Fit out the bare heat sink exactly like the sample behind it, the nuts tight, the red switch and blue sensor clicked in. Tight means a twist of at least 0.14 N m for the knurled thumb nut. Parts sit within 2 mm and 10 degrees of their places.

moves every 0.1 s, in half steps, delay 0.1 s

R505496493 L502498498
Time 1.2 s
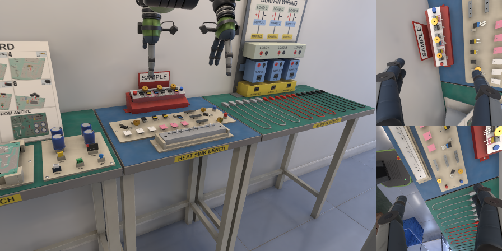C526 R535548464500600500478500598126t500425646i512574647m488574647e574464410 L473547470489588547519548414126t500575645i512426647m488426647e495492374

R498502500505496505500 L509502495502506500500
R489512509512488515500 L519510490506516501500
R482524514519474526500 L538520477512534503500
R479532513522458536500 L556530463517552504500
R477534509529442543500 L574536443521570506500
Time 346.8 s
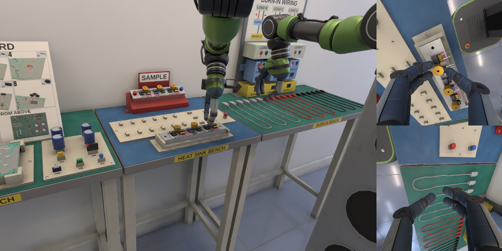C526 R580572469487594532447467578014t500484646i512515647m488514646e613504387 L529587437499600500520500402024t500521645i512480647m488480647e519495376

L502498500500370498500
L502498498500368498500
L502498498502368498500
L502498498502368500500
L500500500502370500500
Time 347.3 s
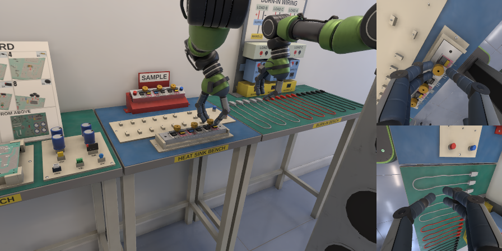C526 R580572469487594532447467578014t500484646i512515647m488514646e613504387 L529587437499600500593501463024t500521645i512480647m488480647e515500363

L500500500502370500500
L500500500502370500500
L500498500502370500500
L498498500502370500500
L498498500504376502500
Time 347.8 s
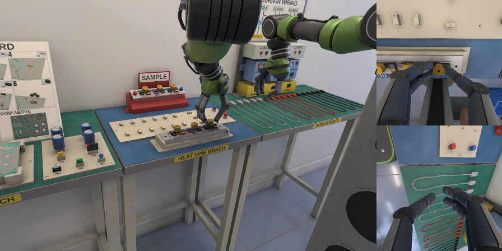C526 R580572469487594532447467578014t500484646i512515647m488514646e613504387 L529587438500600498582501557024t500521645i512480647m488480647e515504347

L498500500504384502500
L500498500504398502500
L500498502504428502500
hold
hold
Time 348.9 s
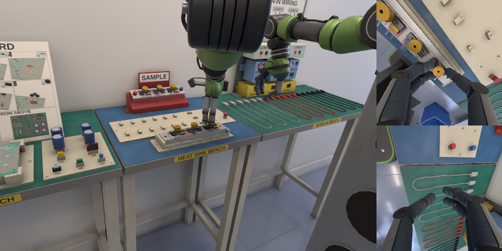C526 R580572469487594532447467578014t500484646i512515647m488514646e612504387 L529587438500600500529500596018t500518645i512484647m488484647e516504339

Lt500496500i500505500m500505500
Lt500501500i500505500m500501500
Lt500499499i500502499m500502499
Lt500496498i500503498m500504498
L502500498500502500500t500496499i500501499m500503499
L502498498500516500500
L502498498500538500500
L502500496500568500500i500502499
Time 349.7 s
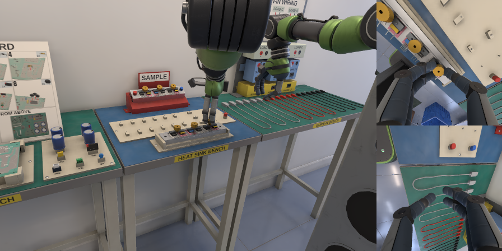C526 R580572469487594532447467578014t500484646i512515647m488514646e612504387 L529587438500600500534500594014t500517645i512486647m488486647e516504340

L502500496500594500500
L502500496500616498500
L502498498500628498500i500502499
L502498498500634498500t500496499
L502498498500636498500
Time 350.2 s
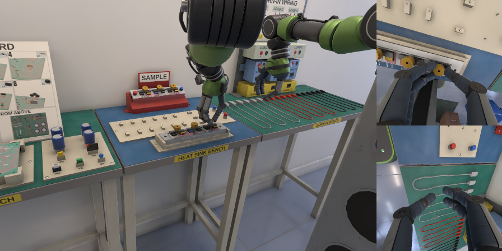C526 R580572469487594532447467578014t500484646i512515647m488514646e613504387 L529587438499600499589501545013t500517645i512486646m488487646e515503350

L500498496500638498500i500504499
L500498496500638498500
L500498496500638500500m500502499
L500498496498636500500
L500498496498636500500
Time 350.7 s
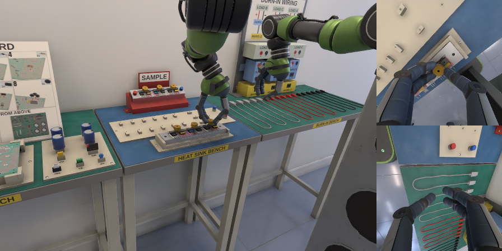C526 R580572469487594532447467578014t500484646i512515647m488514646e613504387 L529587437500600501584501446013t500516645i512486646m488487646e515498367

L500498496498636500500
L500498496498636500500
L500498496498636502500
L498498496498636502500
L498498496500638502500
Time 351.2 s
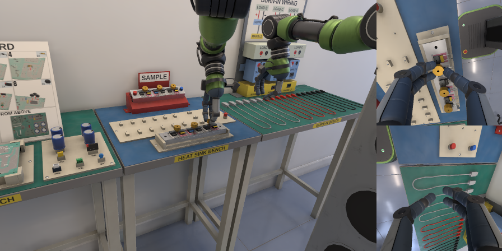C526 R580572469487594532447467578014t500484646i512515647m488514646e613504386 L528587437501600500498500400013t500516645i512485646m488487646e521494377

L498498496500638502500
L498498496500638502500
L498498498500638502500
L498500498502638502500
L498500498502638502500
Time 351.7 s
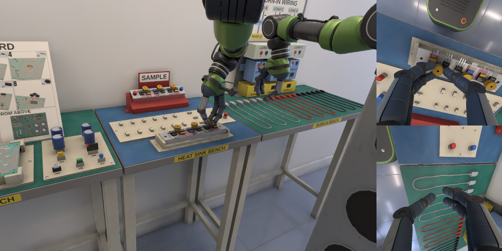C526 R580572469487594532447467578014t500484646i512515647m488514646e613504386 L528587437501600499413500450013t500516645i512485647m488487646e524498367

L498500498502638500500
L500498498502638500500
L500498498502638500500
L500498498504638500500
L500500498504638500500
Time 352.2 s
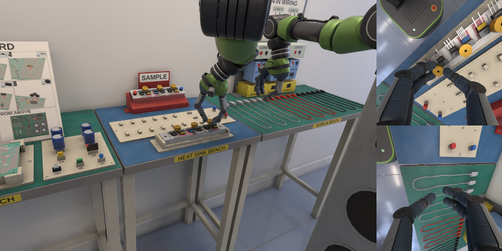C526 R580572469487594532447467578014t500484646i512515647m488514646e613504387 L528587438501600498412501548012t500516645i512486646m488487646e520503350

L500498498504630500500
L500498498504620500500
L500498498504606498500
L500498500506574497500
hold
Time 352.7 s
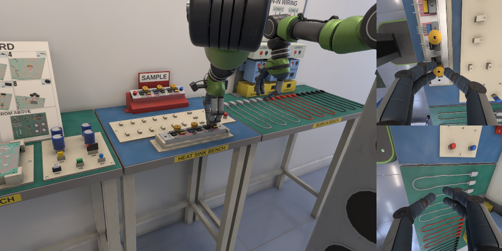C526 R580572469487594532447467578014t500484646i512515647m488514646e613504387 L529587438499600498484502599012t500517645i512487646m488487646e517504340

hold
hold
hold
L498498498502496500500i500501500m500501500
L498498498500486500500t500499500
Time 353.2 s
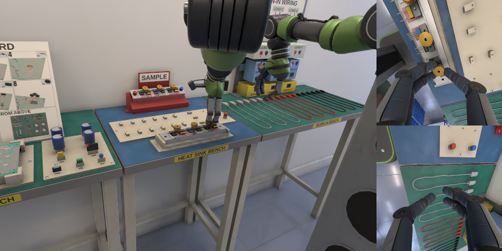C526 R580572469487594532447467578014t500484646i512515647m488514646e612504387 L529587438500600500494500600012t500517645i512487646m488487646e516504339

L498498498500458500500t500501500i500499500m500499500
L498498498500426500500t500502500i500498500m500498500
L498498498500400500500t500504500i500496500m500497500
L498498498502384500500i500496500m500497500
L500498498502374502500t500503500
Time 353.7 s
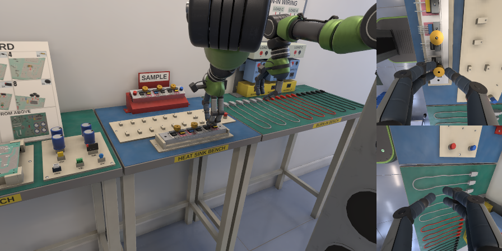C526 R580572469487594532447467578014t500484646i512515647m488514646e612504387 L528587438501600499451501587018t500520645i512484646m488484647e518504344

L500498498500370502500t500501500
L500498500500370502500t500499500
L500498498500370500500t500499500m500500499
L502498496498370500500
L502498496498368500500
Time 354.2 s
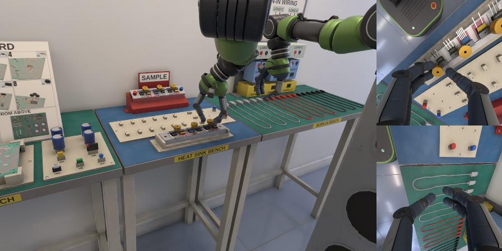C526 R580572469487594532447467578014t500484646i512515647m488514646e612504387 L528587438501600501400500509021t500521645i512482646m488482646e523501359

L502498496498368500500
L502498496498368500500i500498500m500499500
L502498496498370498500
L504498496498370498500
L504498496498370496500m500499501
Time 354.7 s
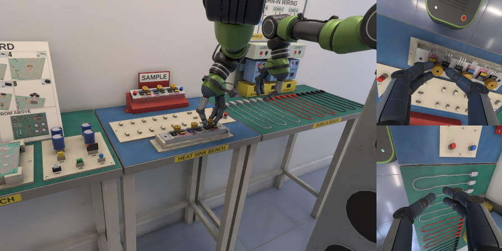C526 R580572469487594532447467578014t500484646i512515647m488514646e613504387 L528587437499600501437500422022t500521645i512481646m488482646e523495374

L502496496500370498500
L502498498500370498500m500499500
L502498498500368498500m500499500
L502498498500368498500t500501500
L502498498500370498500
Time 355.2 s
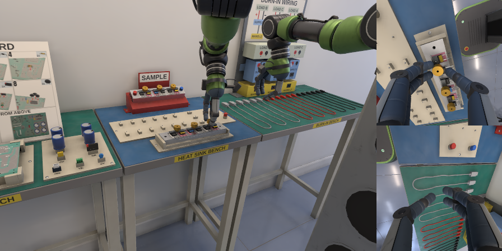C526 R580572469487594532447467578014t500484646i512515647m488514646e613504387 L529587437499600500530501405023t500521645i512481646m488480646e518495374

L502498498500370498500
L502498500502370498500
L500498500502370498500
L500500500502370500500
L500500500502368500500
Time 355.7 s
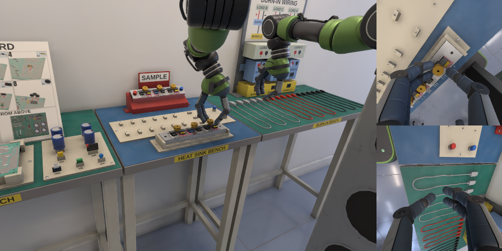C526 R580572469487594532447467578014t500484646i512515647m488514646e613504387 L529587437499600499596500472024t500521645i512481646m488480647e515501360

L500500500502368500500
L500498500502370500500
L498498500502370500500
L498498500504376502500
L498500500504384502500
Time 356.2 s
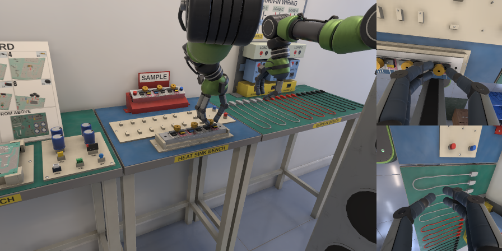C526 R580572469487594532447467578014t500484646i512515647m488514646e613504387 L529587438500600498576501564024t500521645i512481646m488480647e516504344

L500498500504398502500
L500498500504430502500
L502498500502462502500
hold
hold
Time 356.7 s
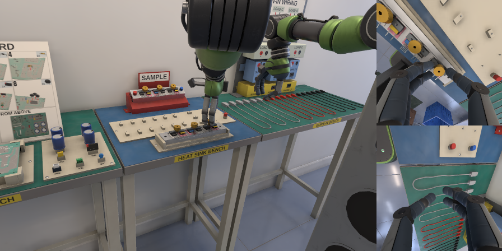C526 R580572469487594532447467578014t500484646i512515647m488514646e612504387 L529587438500600499529500596024t500521646i512481646m488480647e516504339

hold
Lt500497500i500503500m500503500
L500498498t500495500i500505500m500505500
Lt500495500
Lt500495500i500505500m500505500
Lt500500499i500505500m500505500
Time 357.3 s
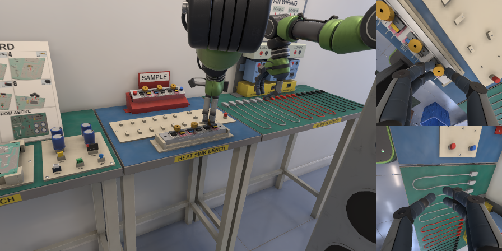C526 R580572469487594532447467578014t500484646i512515647m488514646e612504387 L529587438500600500528501596016t500518646i512485647m488485647e516504339

Li500502500m500505500
Lt500496499m500502499
Lt500493499i500502499m500502499
L500500500502502500500
L502500500502518500500
L502500498500540500500i500503498m500503498
L500500496498570500500t500496498i500504498
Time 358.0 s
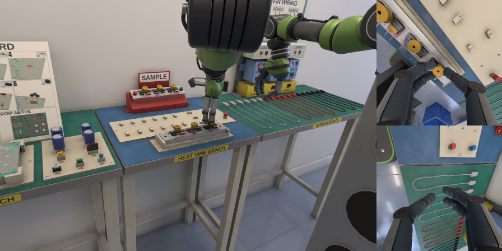C526 R580572469487594532447467578014t500484646i512515647m488514646e613504387 L529587438500600500537500593014t500516646i512485647m488486647e516504340

L502500496500594500500
L502498496500614498500
L502498496500628498500
L502498496500634498500
L502498496500636498500
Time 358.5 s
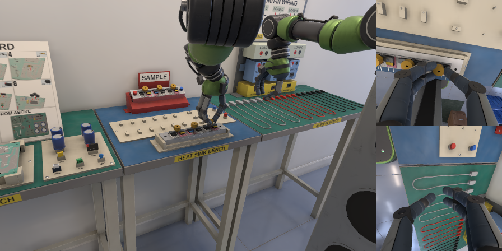C526 R580572469487594532447467578014t500484646i512515647m488514646e613504387 L529587438499600500594501535012t500516645i512487646m488487645e515503350

L502498496500636498500
L500498496500638498500
L500498496498638498500
L500498496498638500500
L499498494498636500500
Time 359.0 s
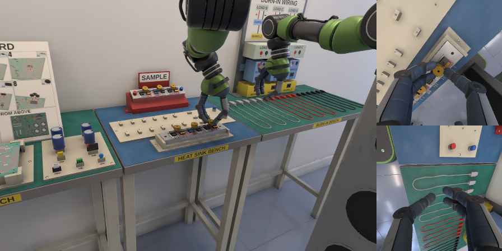C526 R580572469487594532447467578014t500484646i512515647m488514646e613504387 L529587437500600501578501438012t500516645i512486646m488487645e515498368

L499498494498636500500
L498498496498636500500
L498498496498636500500
L498498496498636500500m500500501
L498498496500636502500m500501500
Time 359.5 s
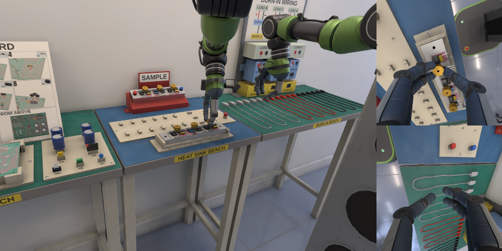C526 R580572469487594532447467578014t500484646i512515647m488514646e613504386 L528587437501600500487501401012t500515645i512485646m488486646e521494377

L498498496500636502500m500501500
L498498498500636502500
L500498498500636502500i500505499m500502500
L500498498500638500500
L500498498500638500500
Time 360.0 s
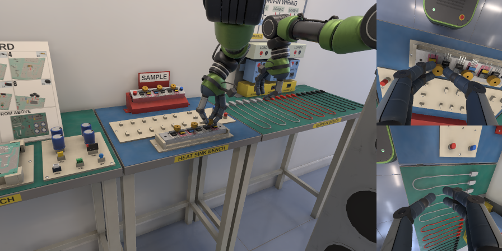C526 R580572469487594532447467578014t500484646i512515647m488514646e613504387 L528587438501600500409500459012t500515645i512486646m488486646e524498367

L500500498502638500500m500502499
L500500498502638500500
L500498498502638500500
L500498498502638500500
L500500498504636500500
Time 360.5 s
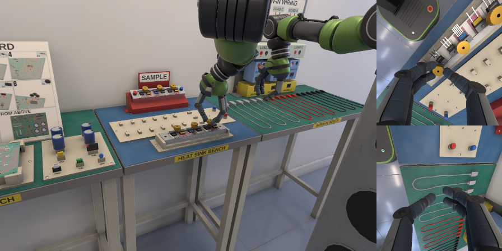C526 R580572469487594532447467578014t500484646i512515647m488514646e613504387 L528587438500600498418501558012t500516645i512486646m488486646e520503350

L502498498504630500500
L502498496504618498500
L502498498504604498500
L500498498504572498500
hold
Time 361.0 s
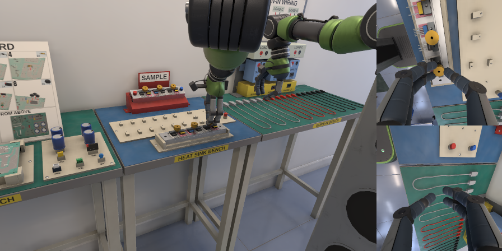C526 R580572469487594532447467578014t500484646i512515647m488514646e613504387 L528587438499600499489501599012t500516645i512487646m488487646e517504340

hold
hold
hold
hold
L500498498502494498500t500498500i500501500m500501500
L500498498502484498500t500501500i500501500m500501500
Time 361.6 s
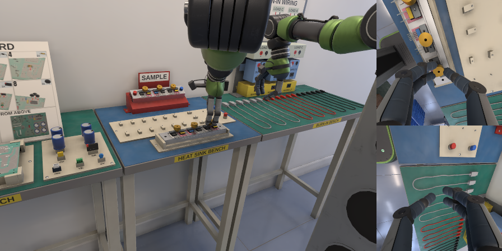C526 R580572469487594532447467578014t500484646i512515647m488514646e613504387 L528587438499600499494500600012t500516645i512487646m488487646e516504339

L500498498500456498500t500502500i500498500m500498500
L498500498500426498500t500503500i500497500m500497500
L498500498502400498500t500503500i500495500m500496500
L498498498502384500500
L500496500502374502500i500498500
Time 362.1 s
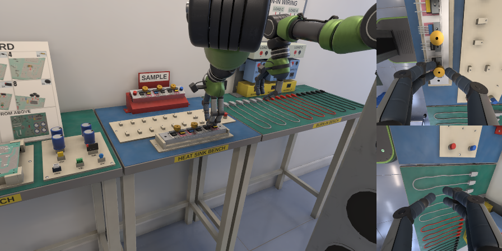C526 R580572469487594532447467578014t500484646i512515647m488514646e612504387 L528587437501600499451501587019t500520645i512484646m488483646e518504344

L500496500500370502500i500497500m500498500
L500498500500370502500
L500498498500370500500
L502498496500370500500m500499500
L502498496498368500500
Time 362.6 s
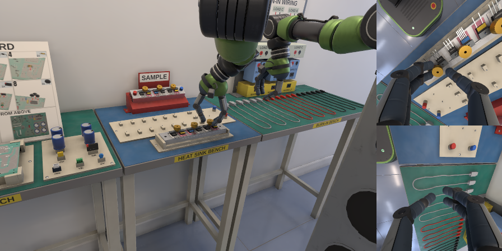C526 R580572469487594532447467578014t500484646i512515647m488514646e612504387 L528587438500600501400500509023t500521645i512481646m488481646e523501359

L502498496498368500500m500499500
L502498496498368498500
L502498496498370498500
L504498496498370498500
L504496496498370498500
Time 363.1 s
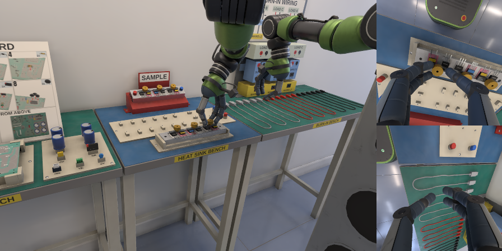C526 R580572469487594532447467578014t500484646i512515647m488514646e613504387 L528587437499600501437500422024t500521645i512480646m488480646e523495374

L502496498500368498500
L502498498500368498500
L502498498500370498500
L502498498500370498500
L502498498500370498500
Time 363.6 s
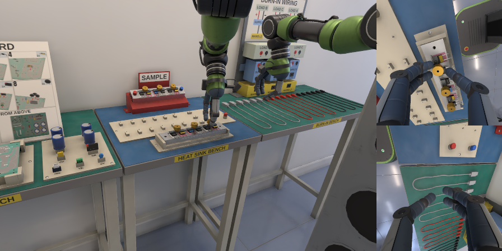C526 R580572469487594532447467578014t500484646i512515647m488514646e613504387 L529587437499600500530501405024t500521645i512480646m488480646e518495375

L502500498502370498500
L502500500502370498500
L500498500502368498500
L500498500502368498500
L500498500502368500500
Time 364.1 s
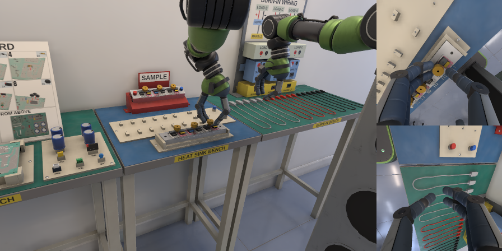C526 R580572469487594532447467578014t500484646i512515647m488514646e613504387 L529587437500600499596500472024t500521645i512480646m488480646e515501360

L500500500502370500500
L500500500502370500500
L498500500502370502500
L498498500502376502500
L498498500504384502500
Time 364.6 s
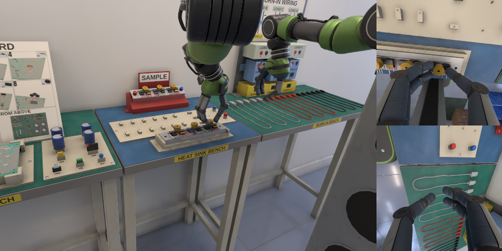C526 R580572469487594532447467578014t500484646i512515647m488514646e613504387 L529587438500600498576501565024t500521645i512480646m488480646e516504344

L498498500504398502500
L500498500504430502500
L502498502504464502500
L502498500
hold
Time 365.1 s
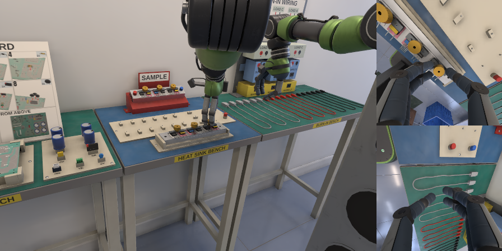C526 R580572469487594532447467578014t500484646i512515647m488514646e612504387 L529587438500600500529500596024t500521645i512480646m488480646e516504339

L500498498500500500500
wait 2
Lt500497500i500503500m500503500
Lt500495500i500505500m500504500
Lt500495500m500504500
Lt500495500i500505500m500504500
Lt500500499i500505500m500504500
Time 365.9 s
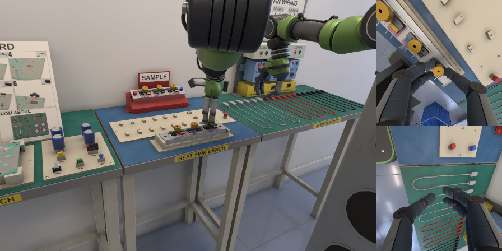C526 R580572469487594532447467578014t500484646i512515647m488514646e612504387 L529587438500600500529500596016t500517646i512484647m488484646e516504339

Lt500501500i500500499m500505500
Lt500496499i500502499m500501499
Lt500493498i500502499m500501499
L500500498500502500500t500494498
L500500498500516500500
L502500496500538500500t500496499
L502500496500568500500
